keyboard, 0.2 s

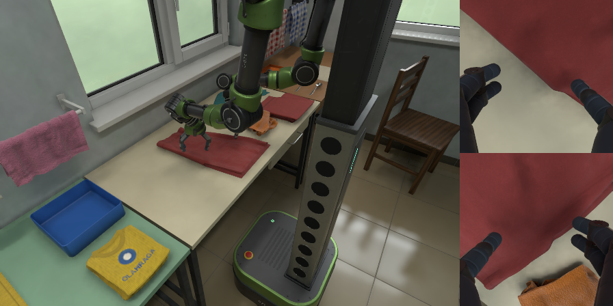R -20 742 1117, -12 99 7, -54 -13 83, 84, tips 0 -51 146, 12 50 147, -12 50 147. L -176 747 988, -11 99 10, 99 10 7, 83, tips 0 51 146, 12 -50 147, -12 -50 146. Base. Camera 979, -2 62 78, 100 3 0

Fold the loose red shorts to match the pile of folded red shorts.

R> f7 w8 q5 l1 z4 index 0 1 0 middle 0 1 0 L> d9 f6 w1 k1 e7 z5 thumb 0 1 0 index 0 -1 0
